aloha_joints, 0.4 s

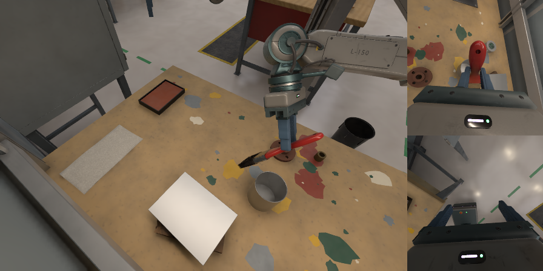R joints 48 0 68 0 -116 0, 725 -239 204, 0 0 -100, 0 -100 0, 110. L joints -6 72 111 33 -107 -37, 411 665 244, -7 65 -76, 79 50 36, 23. Torso joints 915. Camera 653 861 596, -12 -57 -81, -98 17 2
[-0.106, 1.256, 1.930, 0.573, -1.865, -0.652, 0.21, 0.839, 0.001, 1.181, 0.002, -2.017, 0.000, 1.00, 0.915]

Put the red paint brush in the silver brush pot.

[-0.056, 1.251, 1.824, 0.472, -1.852, -1.108, 0.00, 0.839, 0.002, 1.182, 0.002, -2.018, 0.000, 1.00, 0.915]
